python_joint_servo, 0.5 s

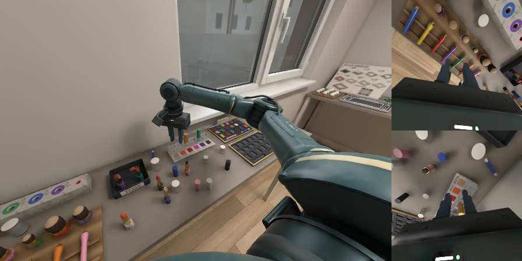R joints 84 42 -75 91 85 -101 -82, 505 -213 126, 1 0 -100, 76 65 1, 27. L joints 110 70 -99 118 -80 94 -101, 385 302 162, 1 0 -100, 51 -86 1, 30. Torso joints 326. Base. Camera 103 -48 471, 69 -45 -57, -54 -84 0
right.servo_j([1.459, 0.729, -1.305, 1.596, 1.483, -1.756, -1.431])
right.gripper.move(0.027)
left.servo_j([1.918, 1.217, -1.734, 2.063, -1.396, 1.647, -1.762])
left.gripper.move(0.030)
torso.move(0.326)
base.move(0.000, 0.000, 0.000)

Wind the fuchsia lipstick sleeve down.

right.servo_j([1.441, 0.670, -1.317, 1.777, 1.495, -1.754, -1.914])
left.servo_j([1.912, 1.219, -1.739, 2.066, -1.403, 1.639, -1.762])
torso.move(0.329)
